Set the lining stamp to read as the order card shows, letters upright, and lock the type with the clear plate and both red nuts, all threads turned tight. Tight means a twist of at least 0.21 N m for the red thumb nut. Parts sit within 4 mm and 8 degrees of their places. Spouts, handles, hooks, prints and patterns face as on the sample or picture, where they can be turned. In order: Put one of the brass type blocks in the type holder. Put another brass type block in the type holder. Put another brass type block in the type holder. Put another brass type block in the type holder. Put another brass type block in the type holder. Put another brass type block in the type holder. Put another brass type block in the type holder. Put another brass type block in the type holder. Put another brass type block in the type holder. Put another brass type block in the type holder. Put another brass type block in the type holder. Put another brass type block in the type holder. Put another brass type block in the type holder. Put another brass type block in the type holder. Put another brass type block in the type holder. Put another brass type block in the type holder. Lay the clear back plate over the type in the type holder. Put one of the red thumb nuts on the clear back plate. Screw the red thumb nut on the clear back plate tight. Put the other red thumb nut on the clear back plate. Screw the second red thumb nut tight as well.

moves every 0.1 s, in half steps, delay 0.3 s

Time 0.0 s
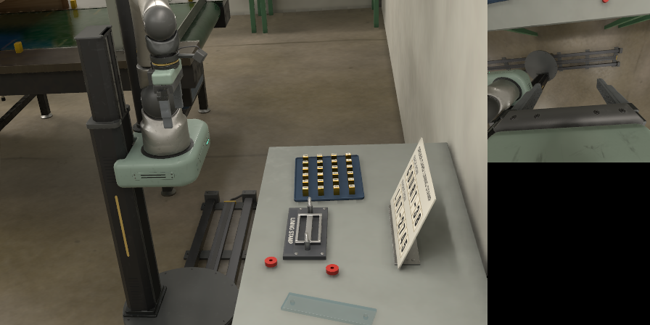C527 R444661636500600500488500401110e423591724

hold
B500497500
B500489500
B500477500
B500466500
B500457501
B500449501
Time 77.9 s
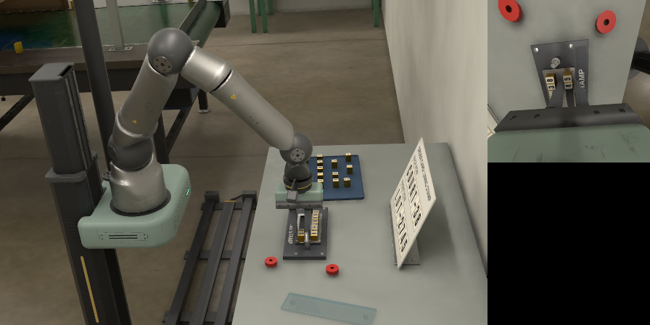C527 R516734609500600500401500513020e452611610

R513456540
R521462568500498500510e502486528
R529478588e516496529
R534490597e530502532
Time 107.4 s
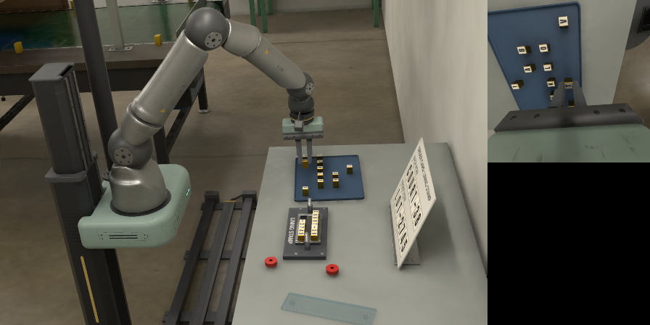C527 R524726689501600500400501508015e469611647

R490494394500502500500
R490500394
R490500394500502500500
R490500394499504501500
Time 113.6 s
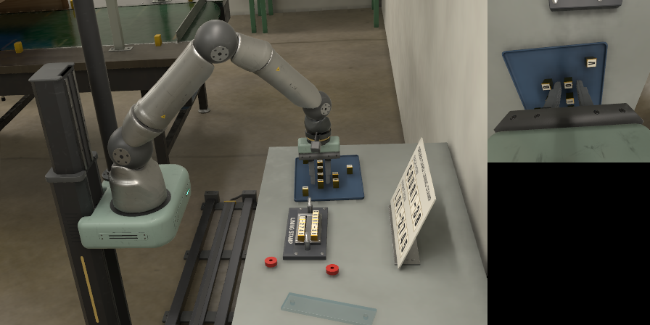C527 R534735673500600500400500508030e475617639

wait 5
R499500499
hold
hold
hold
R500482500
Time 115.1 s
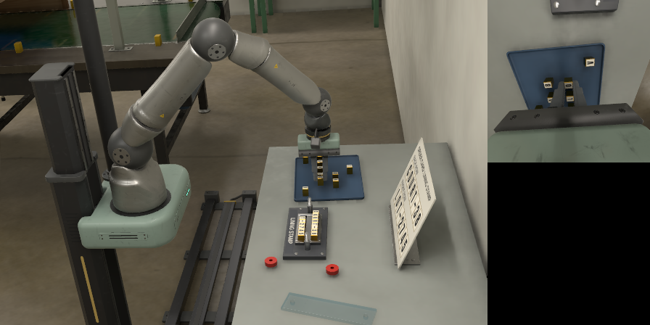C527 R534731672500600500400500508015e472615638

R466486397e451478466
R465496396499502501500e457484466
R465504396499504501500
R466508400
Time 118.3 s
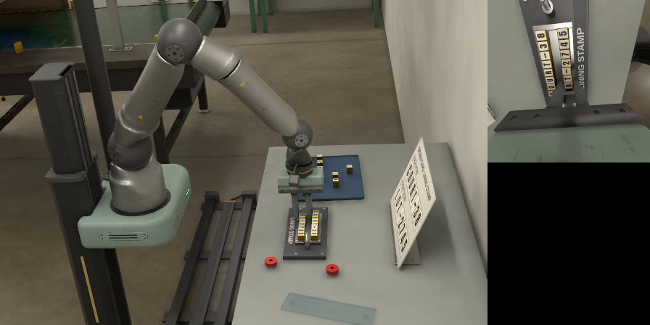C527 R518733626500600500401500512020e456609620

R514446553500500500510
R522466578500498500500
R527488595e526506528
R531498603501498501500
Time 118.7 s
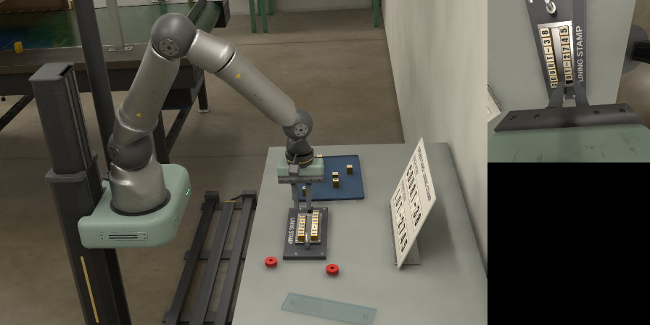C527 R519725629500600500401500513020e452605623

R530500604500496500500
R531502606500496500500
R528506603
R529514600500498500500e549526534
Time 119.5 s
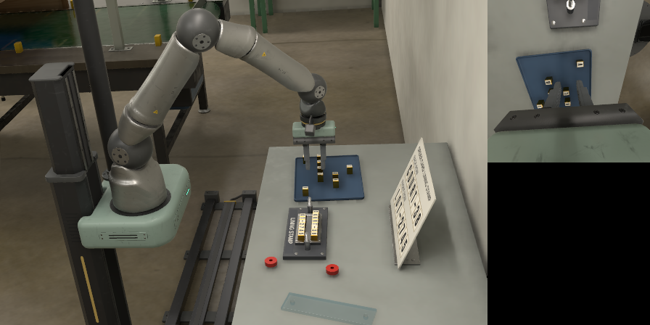C527 R531722672500600500400500509030e467610639

R501516501
R500506500
hold
hold
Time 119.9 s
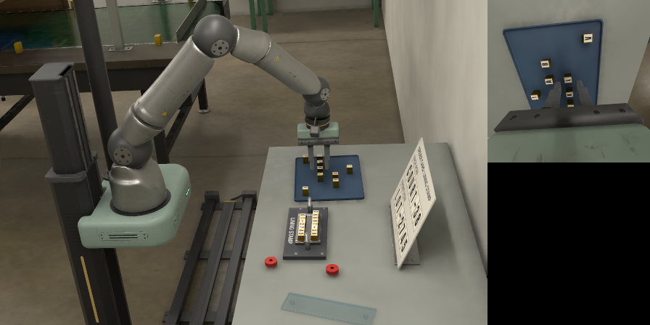C527 R534730682500600500400500508030e474615643

hold
R500514500
R500526500
R500524500
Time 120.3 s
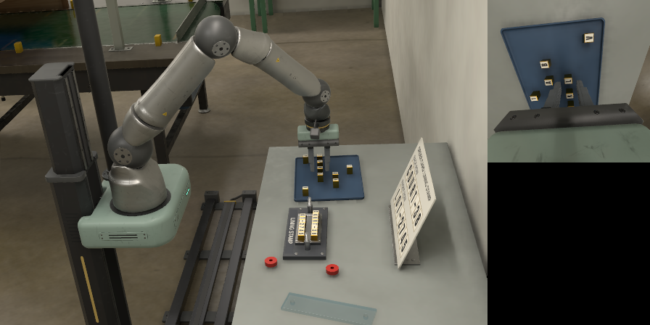C527 R534730682500600500400500508030e475616644

R500516500
hold
hold
R500498500500500500470
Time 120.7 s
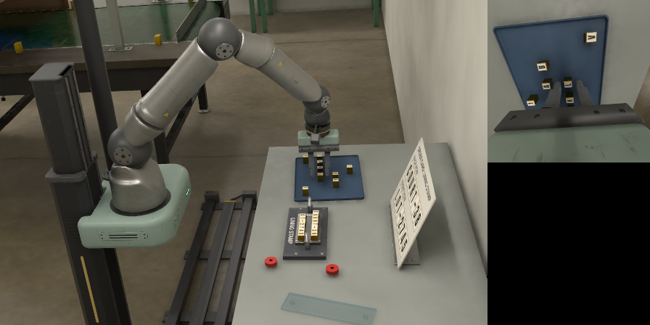C527 R534735682500600500400500508030e476617644

hold
hold
hold
hold
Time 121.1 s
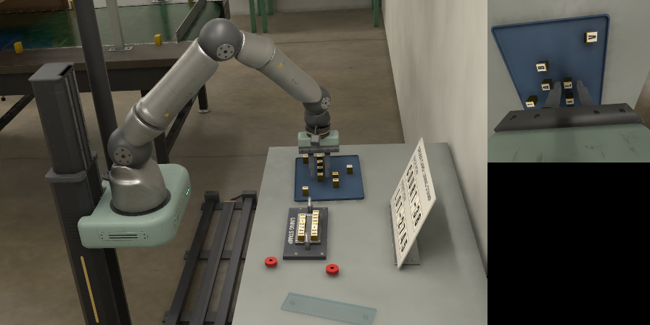C527 R534735682500600500400500508017e477618644

hold
R500484500
R499464496
R495440480e467472482
R490426463500502500500e451462475
R480436436e443462469
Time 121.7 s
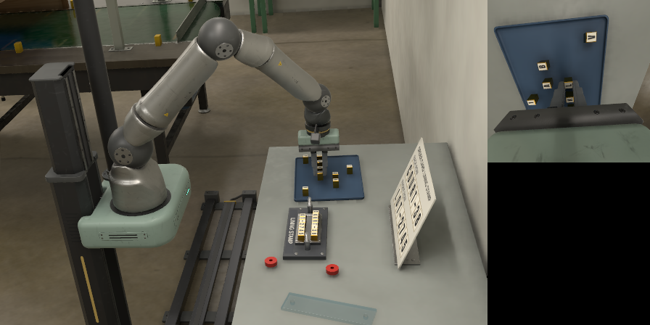C527 R534734682500600500400500508015e476617644

R474456417500502500500e443466466
R471478406501504501500e450474465
R470492402e457480466
R470500399499502501500e460484469
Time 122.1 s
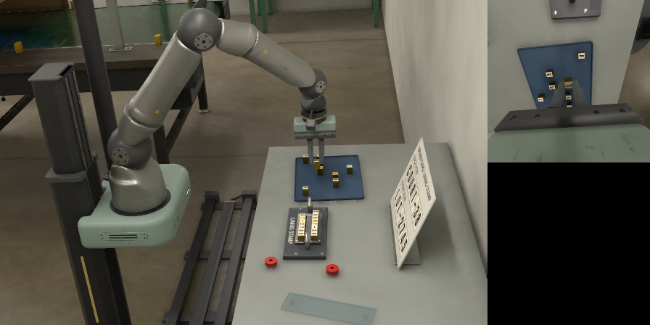C527 R531719671500600500400500509015e466609639

R470502399e463488469
R470510402500504500500e470492468
R473522407e481498468
R479532432e496506473
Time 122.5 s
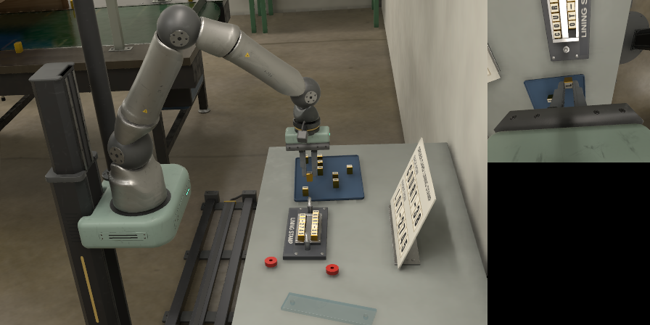C527 R524717649500600500401500511015e455604631

R487538457e508512479
R495532480e512512486
R497518494e509508495
R500508500e504502499
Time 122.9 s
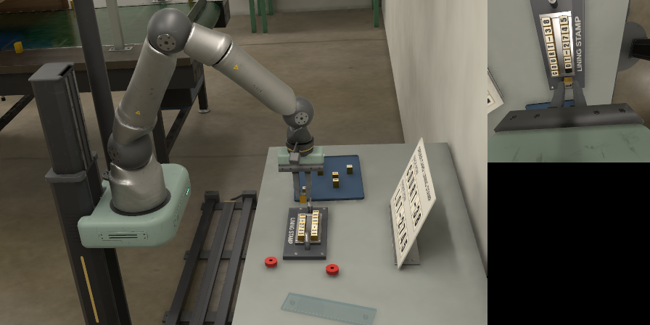C527 R519723631500600501401500513015e451604625

Re503500500
hold
hold
R500512503
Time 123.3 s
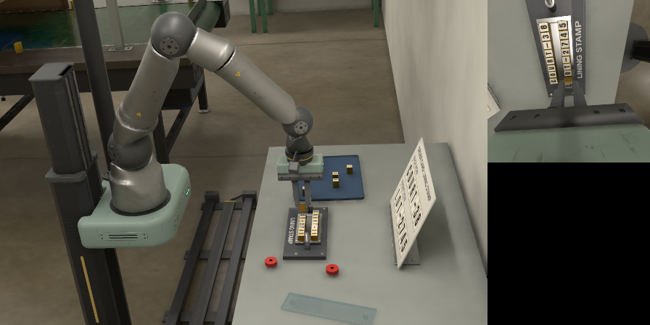C527 R519726630500600500401500513015e453606623

R500524503
R500526500
R500522500
R500518500
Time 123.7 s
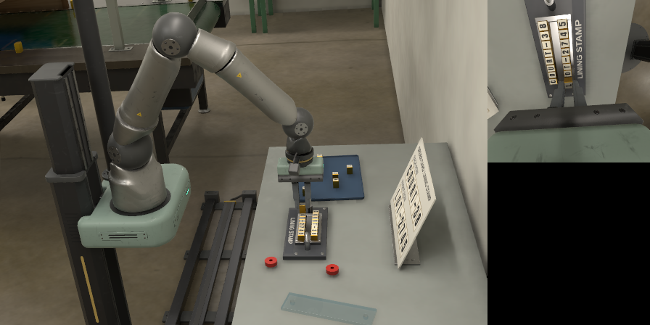C527 R519728630500600500401500512015e454606622

R500514500
hold
R500502500
hold
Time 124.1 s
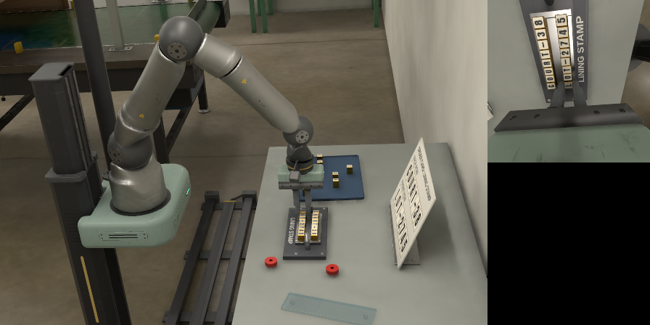C527 R519733630500600500401500513015e457608622

hold
R500500500
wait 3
R500500500500500500510
R500500500500500500505
hold
hold
R500494500
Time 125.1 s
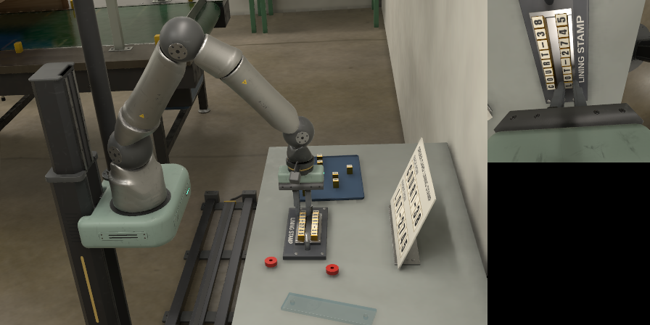C527 R519733630500600500401500512015e457609622

R500482500
R502466490500498500500
R504454469500492500500
R506454448500484500540
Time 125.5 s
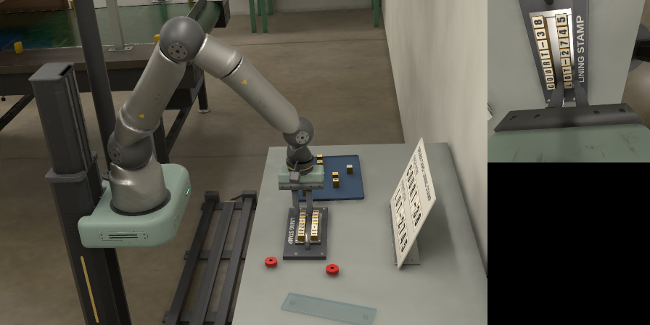C527 R519733630500600500401500512020e457608622

R507466432500474500540
R508482424500466500538
R506492420500464500500e488516453
R506496420500466500500e491520450
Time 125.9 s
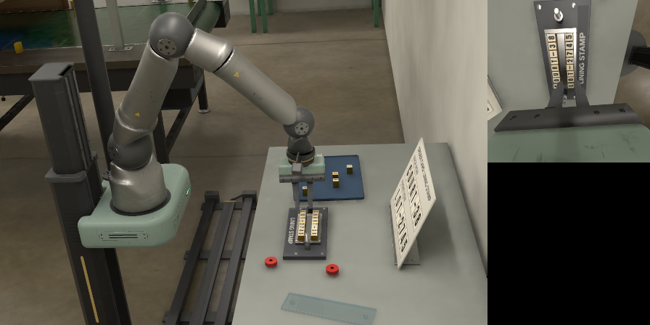C527 R519724623500600500400500506034e451606621

R508500418500466500500e494522453
R509502420500464500500e496524455
R508502418500464500500e494526453
R508500421500466500500e494528453
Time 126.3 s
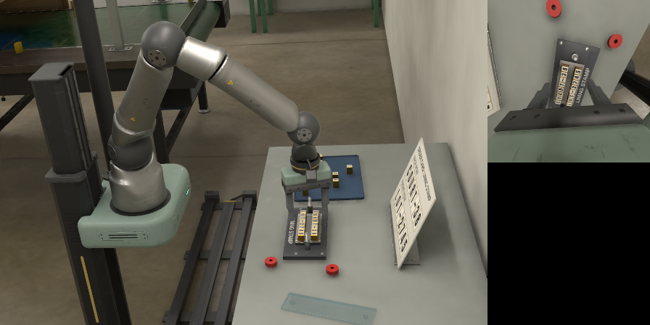C527 R521721606500600500402500480072e448609611

R508500421499466499500e494530456
R509500420499464499500e495532457
R508500418500464500500e498534458
R508500418499466501500e498536458
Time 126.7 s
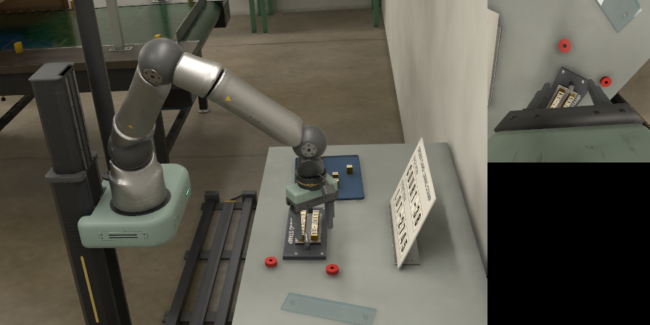C527 R523721588500600501411500454072e447615601

R506502420499466499500
R508504421499464499500
R509508420500464500500
R509518422500466500500
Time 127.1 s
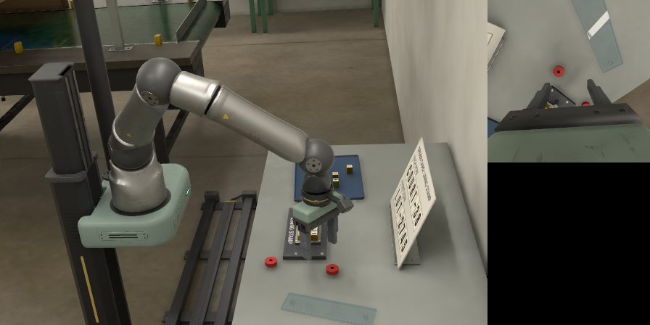C527 R525721569500600500427500431072e447622591

R508532427500468500500
R506544439497472500500
R505550462499482499500
R502542482e505534482
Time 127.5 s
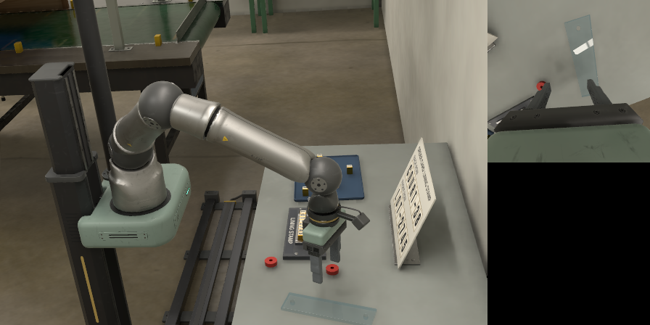C527 R526723554500600501446501416072e448632582

R502528493500498500500
R500516497
R500506500
hold
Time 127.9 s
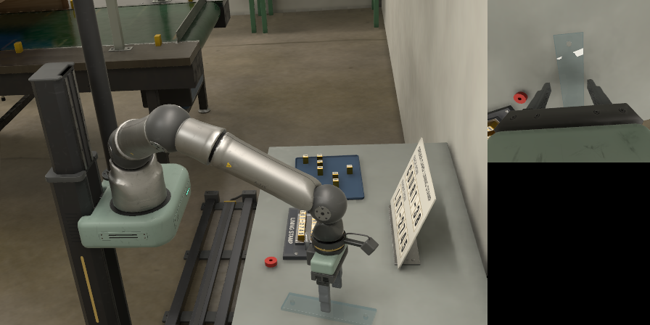C527 R527732542500600501461501408072e450643577

hold
hold
hold
R492506500500502500500
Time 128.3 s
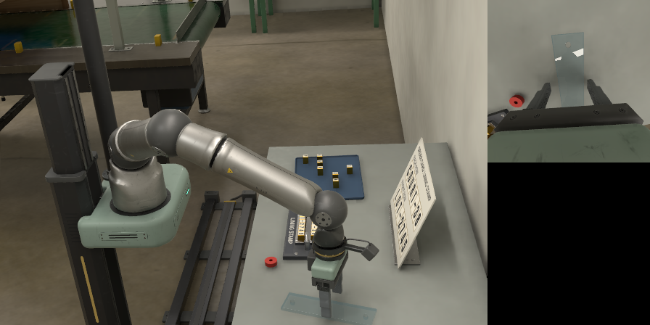C527 R527735542500600500462500408072e450644576

R484512498
R489514497
R497512497
R500510500
R500508500
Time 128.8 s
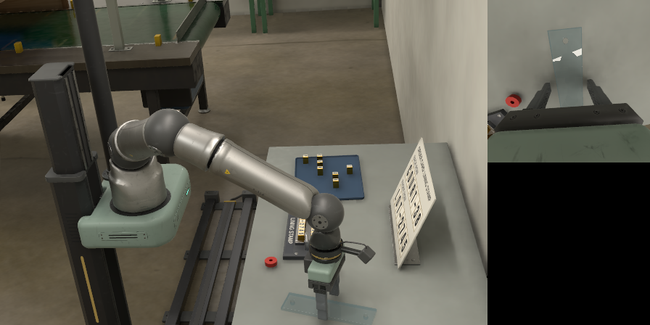C527 R525737542500600500461500408072e449644576

hold
R500502500
R500500500500502500460
R500500500500500500460
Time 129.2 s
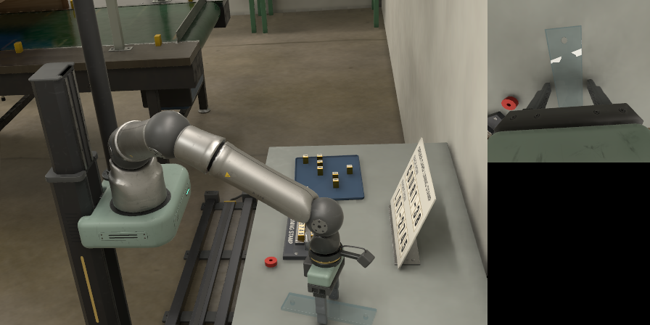C527 R525739541500600500461500408072e449645575

R500500500500500500460
R500500500500500500490
R500500500500500500490
R500500500500500500490
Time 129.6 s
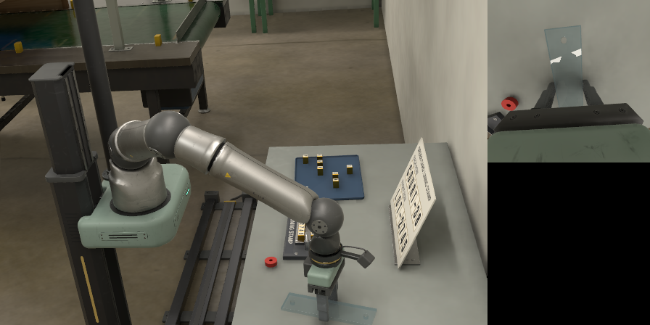C527 R525739541500600500461500408053e449645576

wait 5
R500484500
R500464503500502500500
R498442513500514500500
R498430524499524501500
R498436541499530501500e488448528
R496450554500536500500e487450529
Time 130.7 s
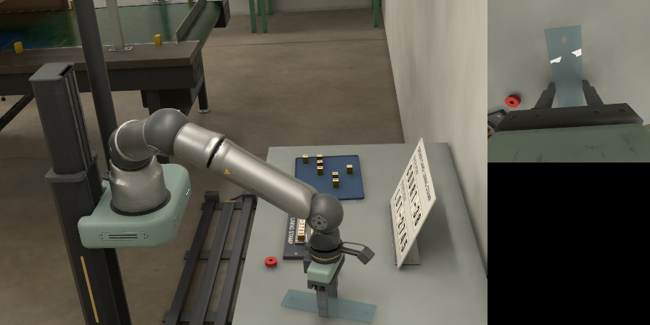C527 R525735542500600500460501408053e449643576

R496466562501538499500e491452534
R497478569500536500500e496456537
R497490572500536500500
R495496573500536500500
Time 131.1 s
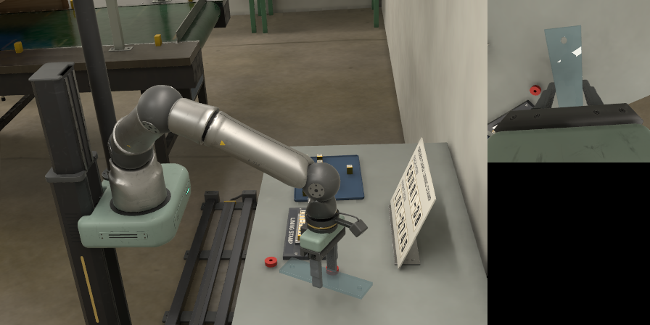C527 R524722550500600500440500420053e446631583

R495498573501536501500
R498498574501536501500
R497500572500536500500
R495500573500536500500e500472535
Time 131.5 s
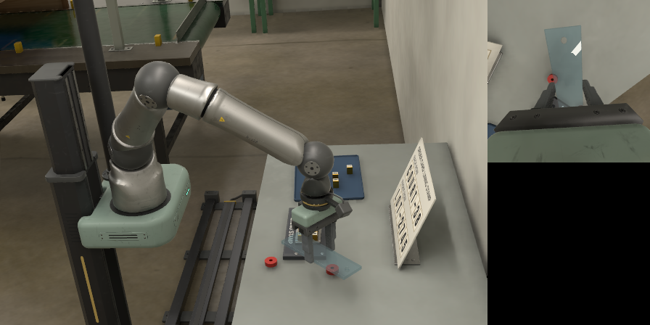C527 R524719566500600499420500440053e446621592

R495498573500536500500
R497498572501536499500
R497500572500536500500
R494500572501538501500
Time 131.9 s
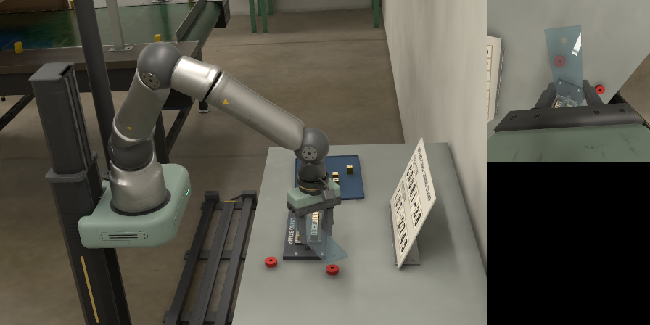C527 R523719583500600499406500465053e447614601

R497502575500538500500
R495504573500534500500
R497508566500524500500e506490527
R497510555500512500500
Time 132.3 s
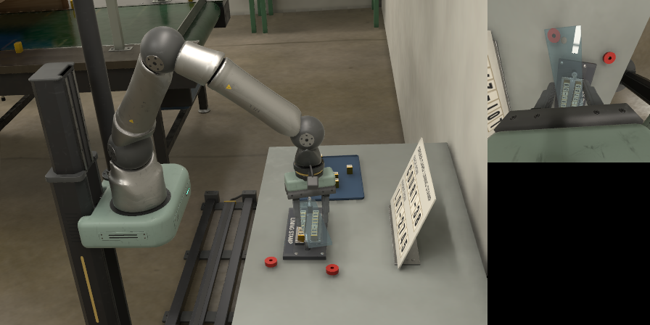C527 R522719599500600500400500493053e448609610

R498510535
R498510516
R500508503
hold
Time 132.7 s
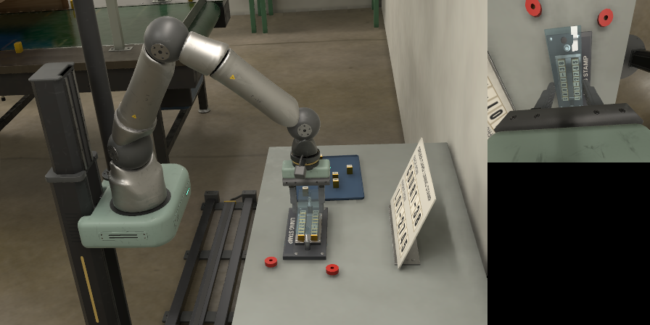C527 R521721614500600500401500512053e450606617

hold
hold
hold
R500504500500502500500
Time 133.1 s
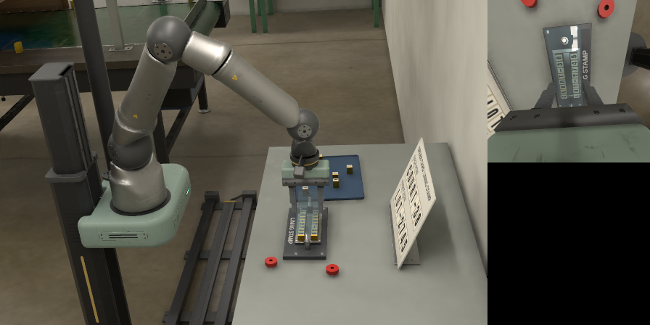C527 R521723616500600500401500512053e451607618

R501508499
R500512500
R500514500
R500510500
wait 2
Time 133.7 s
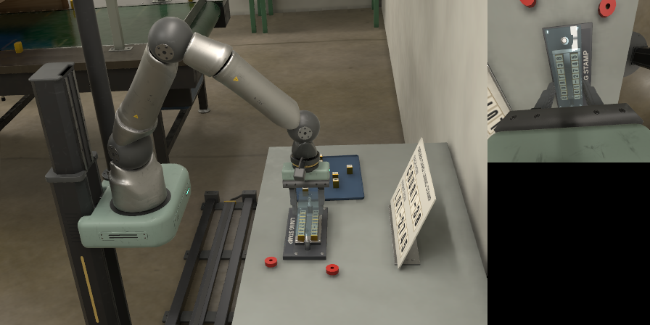C527 R521724616500600500401500513053e452607617

R500512500
R500524500
R500522500
R500514500
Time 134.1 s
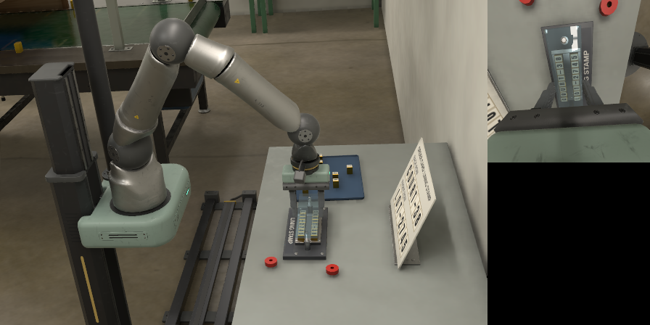C527 R521726616500600500401500513053e453608617

hold
R500502500
hold
hold
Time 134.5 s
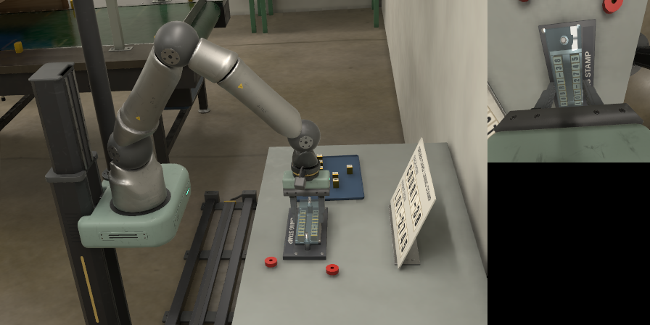C527 R521730616500600500401500513053e455610616

R499502501500500500510
R499502501500500500509
hold
hold
R500490497
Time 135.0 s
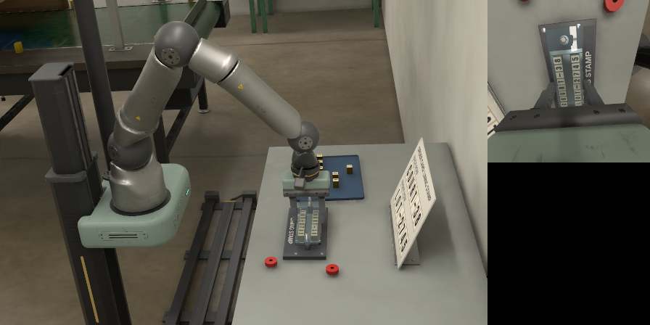C527 R521730616500600500401500513063e455609616

R500474497
R505462485500492500500
R511460462500478500500
R514470442500470500484e484508466
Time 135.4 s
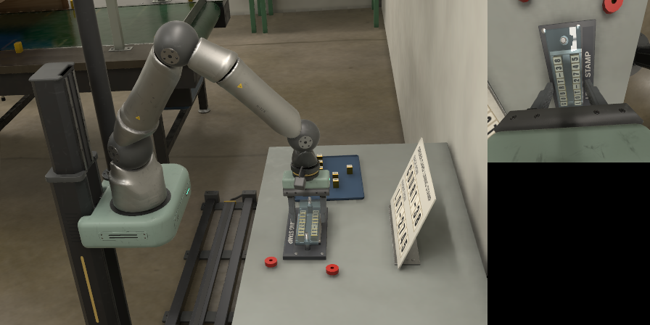C527 R521730616500600500401500513062e455609616

R515484431501466501500
R518496425500462500500
R519500427500462500500
R516504427500462500500
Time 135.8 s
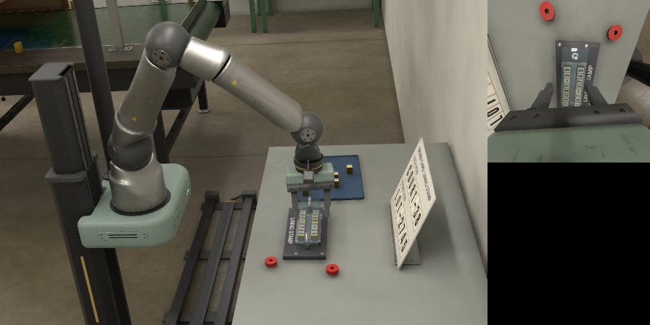C527 R523721606500600500400500496062e451609613

R516508427500462500500
R517516428499464499500e504540452
R516526433499464499500
R513536444500468500500
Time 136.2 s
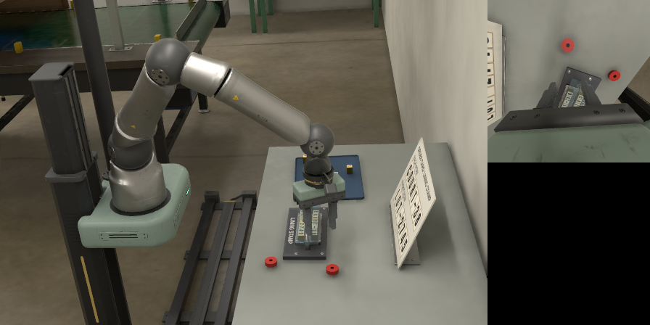C527 R527722589500600500406500466046e451615603

R509544463500476500500
R505542479500486500500
R503528492
R501514499
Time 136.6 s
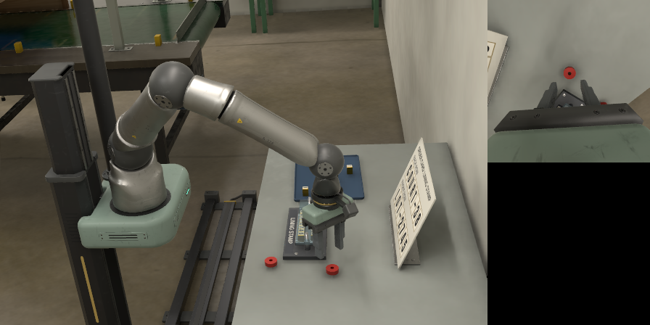C527 R530728576500600500418500443046e453624593

hold
hold
R500500500
hold
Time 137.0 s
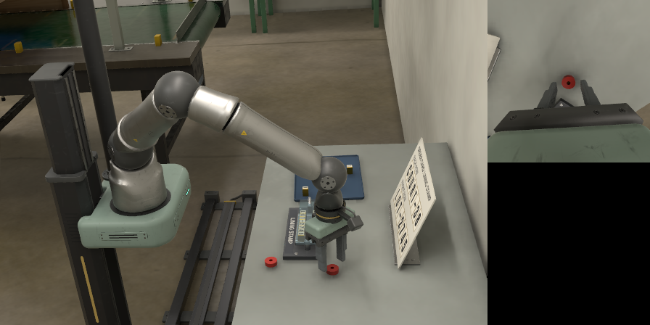C527 R531733574500600500420500440046e455629590

hold
R501514501
R501526501
R500524500
R500516500
R500508500
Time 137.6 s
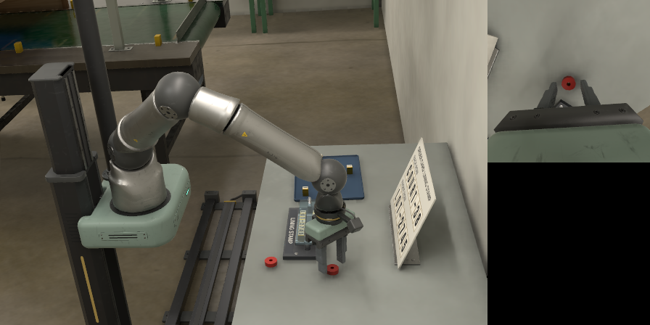C527 R531736574500600500420500440046e455629590

hold
R499500499499500499460
R500500500500500500460
R500500500500500500462
